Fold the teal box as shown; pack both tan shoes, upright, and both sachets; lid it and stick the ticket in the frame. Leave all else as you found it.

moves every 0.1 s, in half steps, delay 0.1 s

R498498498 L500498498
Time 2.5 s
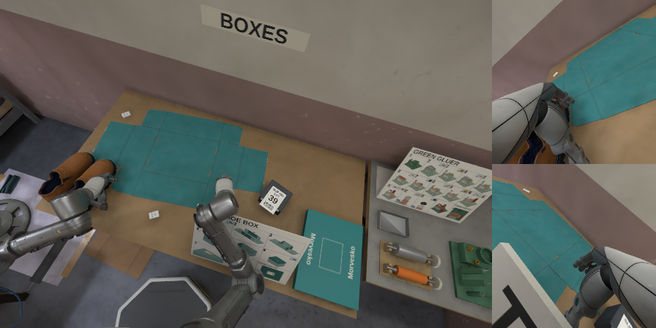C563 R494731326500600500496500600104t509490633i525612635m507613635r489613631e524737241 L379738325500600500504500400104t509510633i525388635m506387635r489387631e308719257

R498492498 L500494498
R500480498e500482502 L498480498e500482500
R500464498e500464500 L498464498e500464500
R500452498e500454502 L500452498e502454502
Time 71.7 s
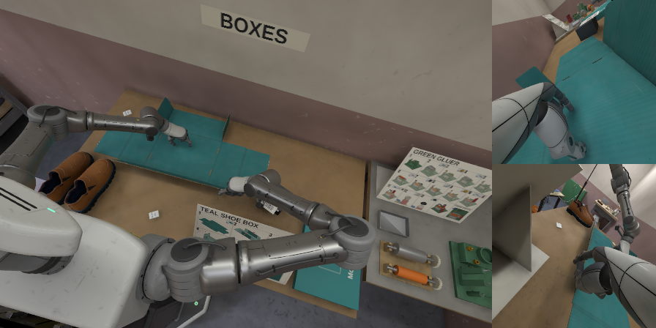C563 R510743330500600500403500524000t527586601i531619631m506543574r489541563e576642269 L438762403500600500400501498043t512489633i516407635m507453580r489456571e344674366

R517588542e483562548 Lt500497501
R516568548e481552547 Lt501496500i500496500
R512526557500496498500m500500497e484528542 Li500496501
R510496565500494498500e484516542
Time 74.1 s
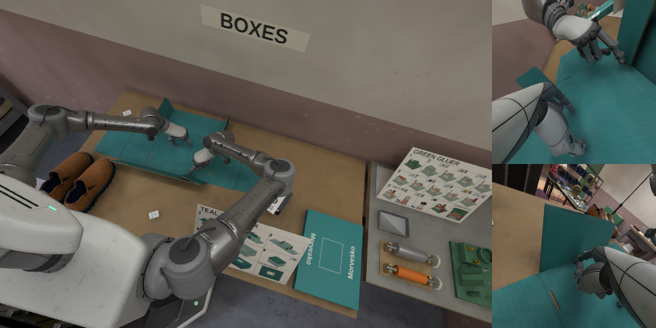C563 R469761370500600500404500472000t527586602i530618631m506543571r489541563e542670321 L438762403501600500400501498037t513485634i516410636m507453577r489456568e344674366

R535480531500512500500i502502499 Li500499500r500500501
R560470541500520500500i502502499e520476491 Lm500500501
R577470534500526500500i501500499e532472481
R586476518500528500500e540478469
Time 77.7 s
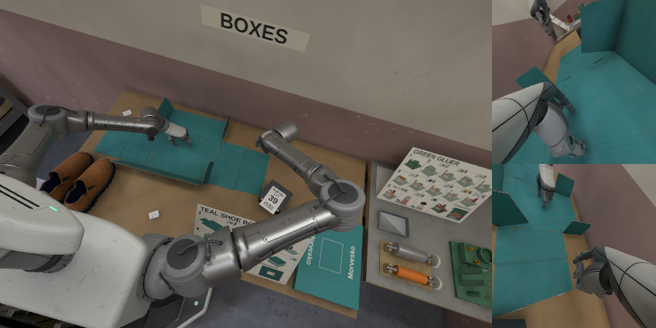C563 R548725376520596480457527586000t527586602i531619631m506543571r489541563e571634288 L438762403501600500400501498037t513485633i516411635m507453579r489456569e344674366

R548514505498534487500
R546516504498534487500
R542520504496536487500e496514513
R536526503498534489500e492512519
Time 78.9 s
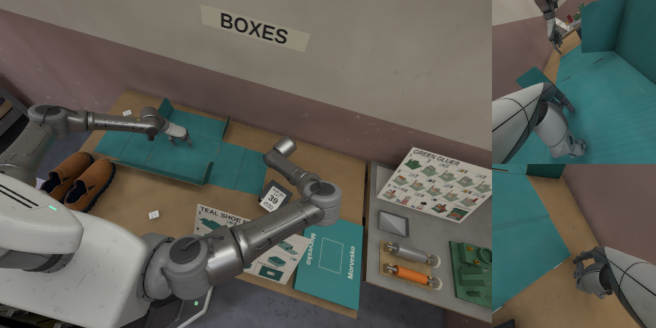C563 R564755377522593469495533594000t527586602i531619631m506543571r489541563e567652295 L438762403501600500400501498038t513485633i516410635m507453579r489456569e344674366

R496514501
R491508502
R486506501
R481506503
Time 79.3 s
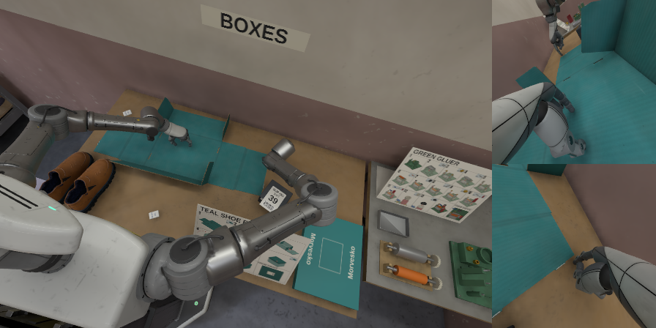C563 R563758377522593470496532595000t527586602i529617632m506543571r489541563e566655296 L438762403501600500400501498037t513485633i516410635m507453579r489456569e344674366

R479506502i503502499
R481506503
Ri504502499
R494506499498498502500i505503498
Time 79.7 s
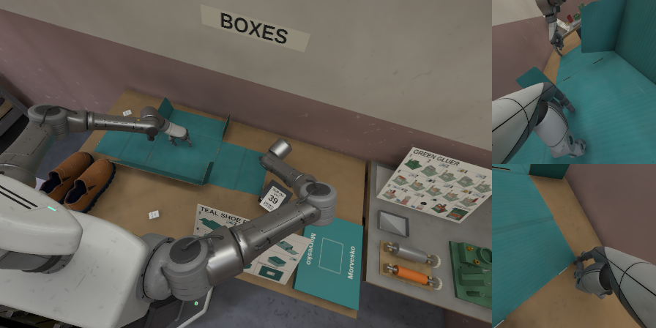C563 R560758378522593471496531595000t527586602i528617632m506543571r489541563e566656296 L438762403501600500400501498037t513485633i516410635m507453579r489456569e344674366

R499508496499498514500e499496504
R503512494503498527500i506504498e502494498
R505514495506498534500
R505514497505498538500i507503499
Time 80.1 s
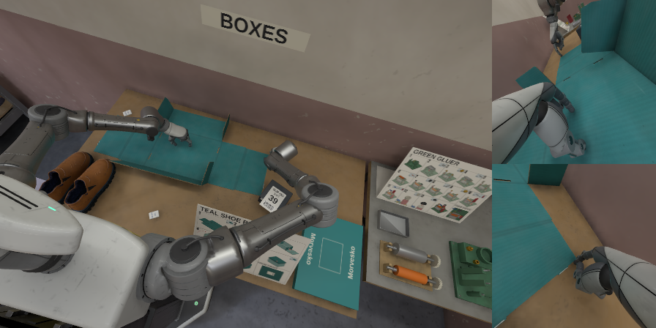C563 R561760378509596474492527596000t527586602i528618631m506543571r489541563e567655295 L438762403501600500400501498038t513485633i516410635m507453579r489456569e344674366

R505512497505498538500i507503499
R502512498506498536500i507502499
R500510498506498536500i507502499
R496508497508496536500i507503499
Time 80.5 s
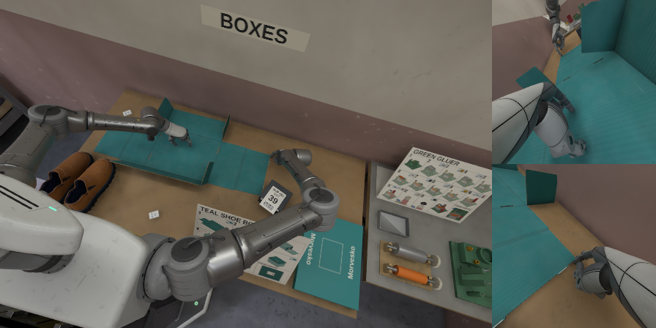C563 R563762378483596480486518597000t527586602i530618631m506543571r489541563e567658292 L438762403501600500400501498038t513486633i516411635m507453579r489456569e344674366

R496506499508496536500
R494504499507496538500
R492502501509496538500i507504498
R492500501509496538500
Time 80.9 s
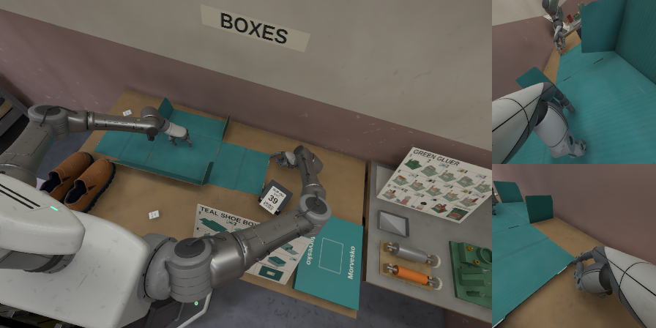C563 R564763378455588487483506598000t527586602i531617632m506543571r489541563e563673291 L438762403501600500400501498038t513486633i516411635m507453579r489456569e344674366

R488492500508496534500
R490484498507498530500i497499500
R486472499506500525500i495498501
R477464502505500519500i495498501
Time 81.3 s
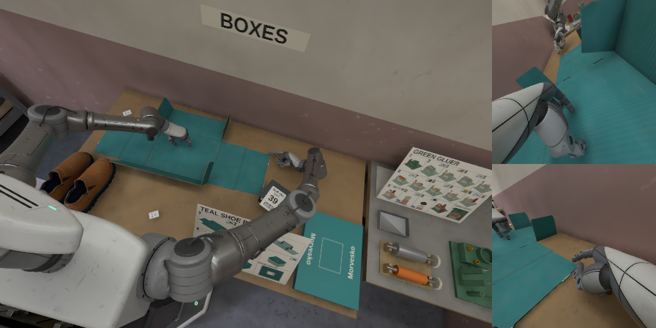C563 R561760378436577491481496598000t527586602i534620630m506543571r489541563e556680298 L438762403501600500400501498038t513486633i516411635m507453579r489456569e344674366

R473454505504498511500
R466446508e534468468
R456444508e537458466
R449442511
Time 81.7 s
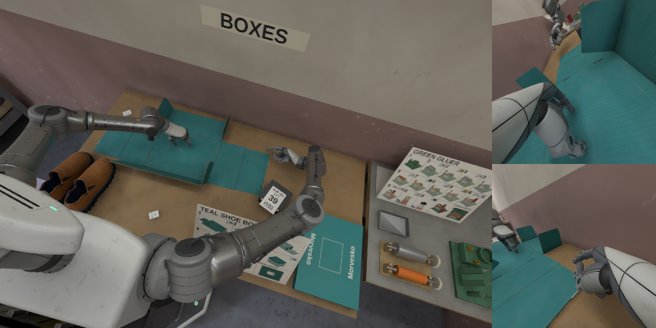C563 R553749380433574491481494598000t527586602i531619631m506543571r489541563e564674290 L438762403501600500400501498038t513486633i516411635m507453579r489456569e344674366

R443446514498500498500
R436454515497500493500
R434460514498500489500
R434464514497500485500e511446504
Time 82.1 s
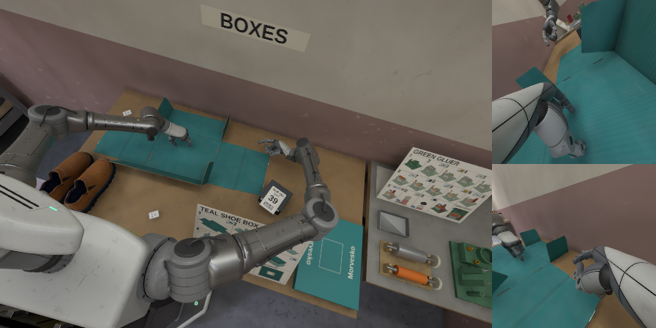C563 R542740382436576490480496598000t527586602i531619631m506543571r489541563e568667287 L438762403501600500400501498038t513486633i516411635m507453579r489456569e344674366

R430460518495500483500e507434518
R425454519495500483500e502430525
R434458516499500486500e497438528
R453468512500500490500e496454520
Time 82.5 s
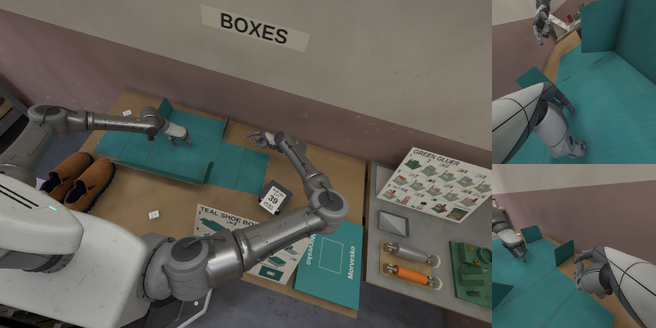C563 R526730386447584488480502598000t527586602i531619631m506543571r489541563e569649290 L438762403501600500400501498038t513486633i516411635m507453579r489456569e344674366

R509482498499500494500e502484500
R566494484e508508477
R596504475e510522469
R600510474e507522475
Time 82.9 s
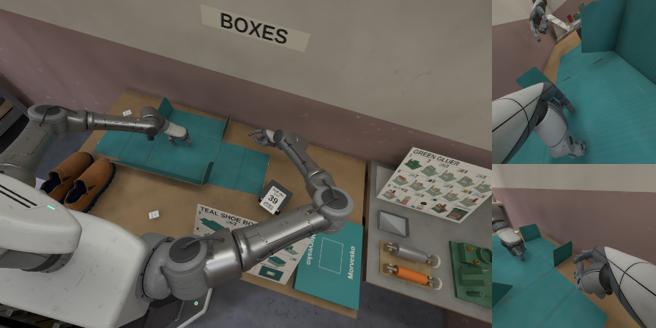C563 R534728384449585488481503598000t527586602i531619631m506543571r489541563e570647288 L438762403501600500400501498038t513486633i516411635m507453579r489456569e344674366

R596514475498500498500
R593514479497500493500
R589504478496500487500
R581490478495500483500
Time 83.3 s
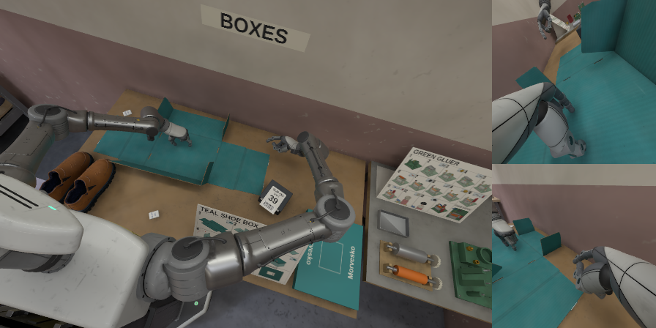C563 R556731379452586487481504598000t527586602i531619631m506543571r489541563e572651284 L438762403501600500400501498038t513486633i516411635m507453579r489456569e344674366

R551486487
R517494497499500496500
hold
hold
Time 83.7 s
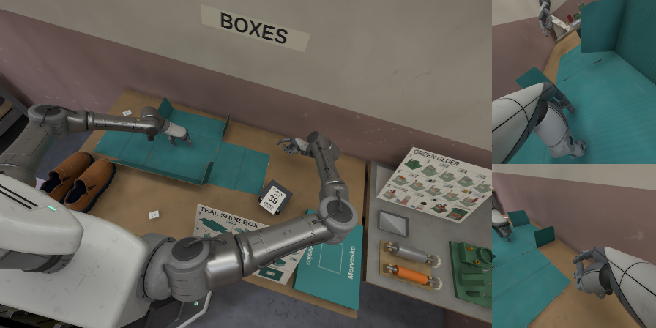C563 R565730377457589485481507598000t527586602i531619631m506543571r489541563e572650282 L438762403501600500400501498038t513486633i516411635m507453579r489456569e344674366

R494512501495500483500e498482510
R491528502492500468500e497470518
R489532504490500464500
R487532504492500464500
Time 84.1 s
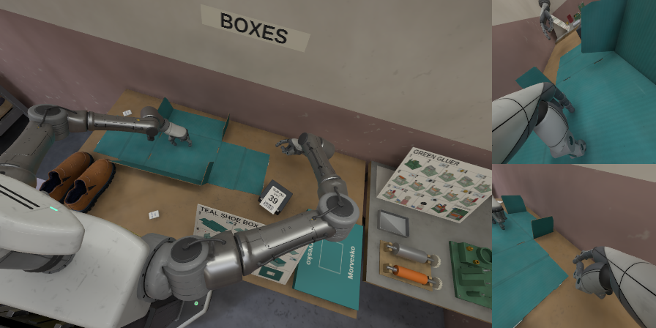C563 R565734377471594482483514598000t527586602i531619631m506543571r489541563e572646284 L438762403501600500400501498038t513486633i516411635m507453579r489456569e344674366

R489532502492500464500
R489534502492500464500
R487534502492500464500
R487534502492498464500
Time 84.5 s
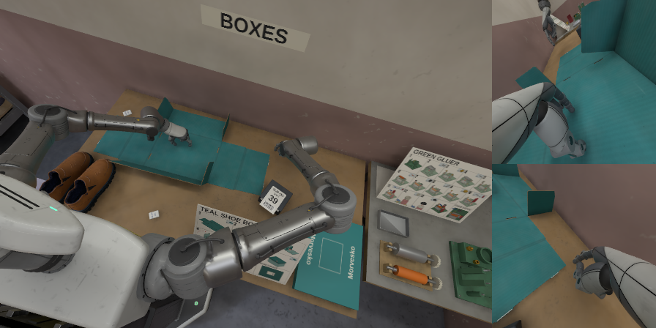C563 R565742377496597475488524596000t527586602i531619631m506543571r489541563e571642289 L438762403501600500400501498038t513486633i516411635m507453579r489456569e344674366

R489536504491498462500
R489538502492500464500
R491544502496500479500
R494550501499500492500e485532524
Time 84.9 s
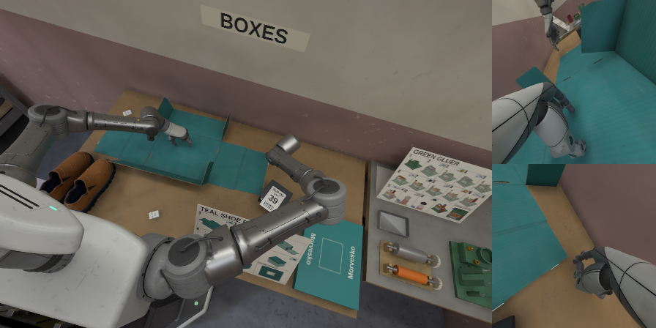C563 R564750377520593470495532595000t527586602i531619631m506543571r489541563e568646295 L438762403501600500400501498038t513486633i516411635m507453579r489456569e344674366

R496542501e489528514
R494526501e492520511
R496516499e495514507
R496512501
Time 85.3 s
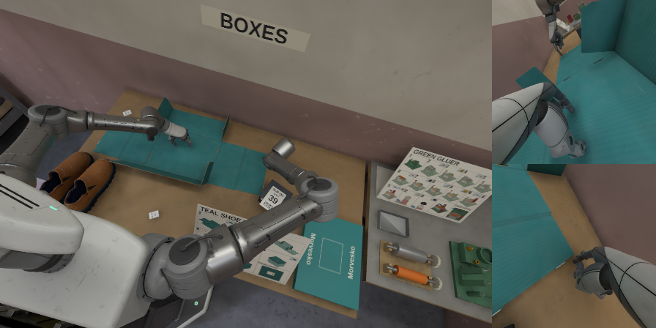C563 R563758377522593469495532595000t527586602i531619631m506543571r489541563e566651297 L438762403501600500400501498038t513486633i516411635m507453579r489456569e344674366

hold
hold
hold
R492506501
R484504501i501502499
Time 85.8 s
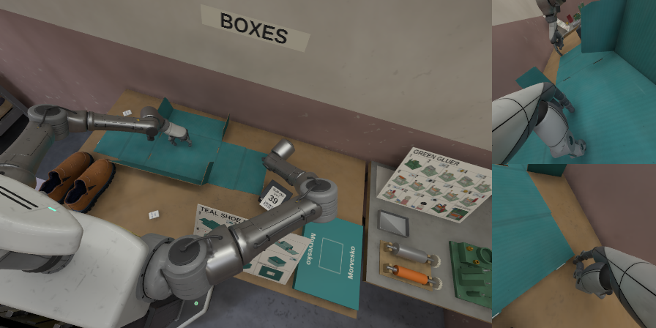C563 R563758378522593471495531595000t527586602i530617631m506543571r489541563e566652297 L438762403501600500400501498038t513486633i516411635m507453579r489456569e344674366

R482504501i502503499
R484504501i503503499
R486504501
R488504500
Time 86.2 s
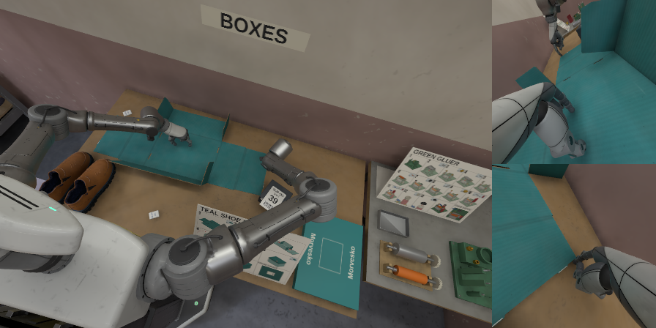C563 R561758378522593471496531595000t527586602i529618631m506543571r489541563e565653298 L438762403501600500400501498038t513486633i516411635m507453579r489456569e344674366

R490504500i504503499
hold
Ri506504499
hold
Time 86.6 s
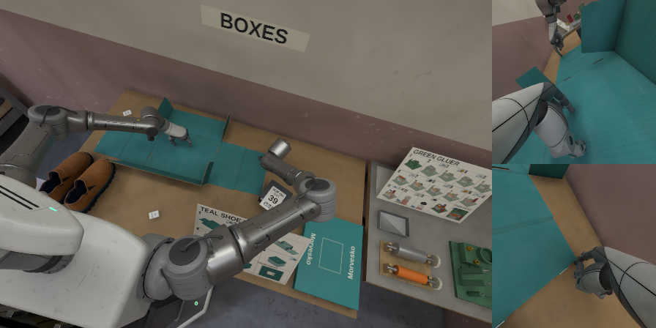C563 R560758379522593471496531595000t527586602i528617632m506543571r489541563e565653298 L438762403501600500400501498038t513486633i516411635m507453579r489456569e344674366

R494504499497498504500i507505498
R498508498499498516500
R503514494503496529500i508505498
R505516495506496536500i509505497
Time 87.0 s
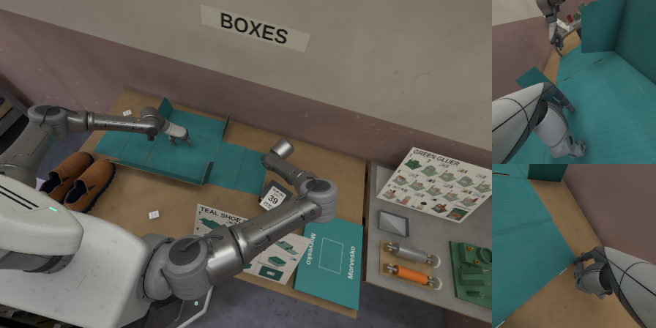C563 R560759378515595472494529595000t527586602i528617632m506543571r489541563e566653297 L438762403501600500400501498038t513486633i516411635m507453579r489456569e344674366

R505516497506498536500i509505497
R502514498506498536500i510505497
R500512498506496536500i509504497
R496510497505496538500
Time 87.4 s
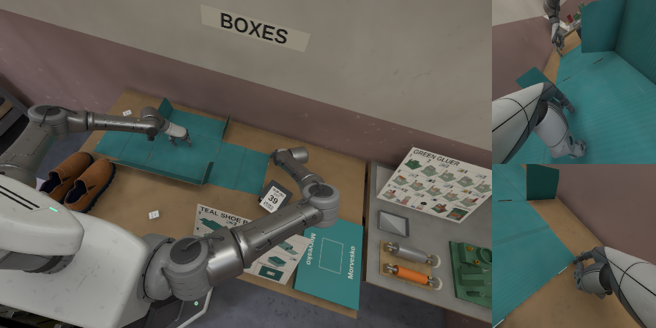C563 R563761378489597479487520597000t527586602i531618631m506543571r489541563e567654295 L438762403501600500400501498038t513487633i516411635m507453579r489456569e344674366

R494508499507496538500
R494504499507496538500i508503498
R492502501507496538500i508503499
R492500501509496538500i508502499
